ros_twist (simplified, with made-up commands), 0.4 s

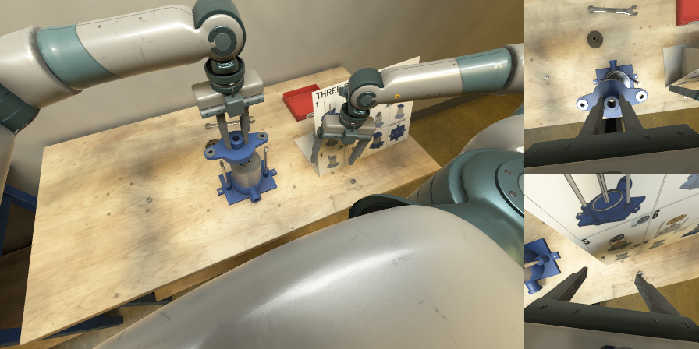R 358 -422 107, -4 4 -100, -52 -86 -1, 112. L 452 -139 262, -1 1 -100, -9 -100 -1, 35. Base. Head -28 60. Camera 116 -36 688, 44 -23 -87, -47 -88 0

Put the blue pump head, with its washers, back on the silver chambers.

right_twist: {linear: {x: -0.120, y: -0.129, z: -0.073}, angular: {x: -0.03, y: -0.10, z: 0.73}}
right_gripper: {position: 0.112}
left_twist: {linear: {x: 0.010, y: -0.021, z: -0.084}, angular: {x: 0.00, y: 0.00, z: 0.00}}
left_gripper: {position: 0.024}
cmd_vel: {linear: {x: 0.000, y: 0.000}, angular: {z: 0.000}}
head: {pan: 0.00, tilt: 0.00}
